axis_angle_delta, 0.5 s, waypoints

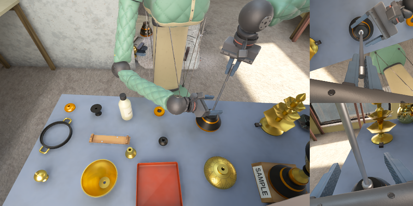R 673 73 149, -10 96 -26, 100 10 0, 81. L 672 73 355, 0 0 -100, -68 -73 0, 10. Base. Camera 1137 -276 792, -62 7 -78, 12 99 0

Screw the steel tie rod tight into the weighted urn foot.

right position: 0.1 -0.5 -6.2; rotation: -0.41 -0.62 -0.68 0.2
left position: -0.1 0.0 0.0; rotation: -0.01 0.00 -1.00 58.1; gripper: 0.0
base: 0.0 0.0 0.0
